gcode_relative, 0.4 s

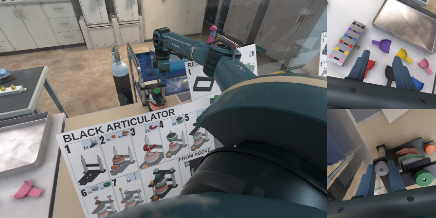R 520 -558 987, -1 -1 -100, -75 66 0, 24. L 541 388 1140, 68 -19 -71, -26 -97 0, 43. Base. Head -49 43. Camera 84 -62 1419, 48 -55 -69, -75 -66 0

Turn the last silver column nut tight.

T1 G91 G1 X0.0 Y0.0 Z0.0 A0.0 B0.0 C0.0 S38.5
